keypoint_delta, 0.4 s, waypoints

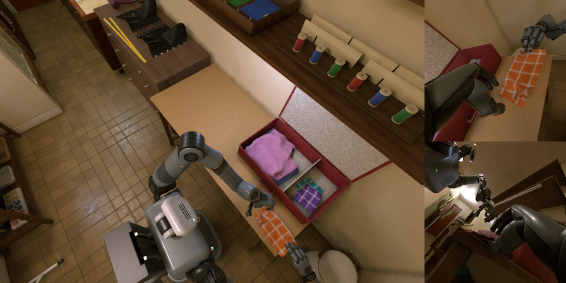R 397 1193 15, -43 34 83, -17 -94 30, 24, tips 17 25 123, 25 65 125, 6 65 124, -13 40 67. L 263 1097 204, -2 100 -3, -100 -2 4, 44, tips 17 -16 124, 26 -77 125, 6 -77 124, -13 -41 67. Base. Camera 1218, 0 88 47, 100 0 0

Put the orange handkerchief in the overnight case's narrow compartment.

R499503502497488505501512497t500506500i500492500m500492500r500500500 L500500500495500501504500501t500500500i500500501r500500500 B500500500
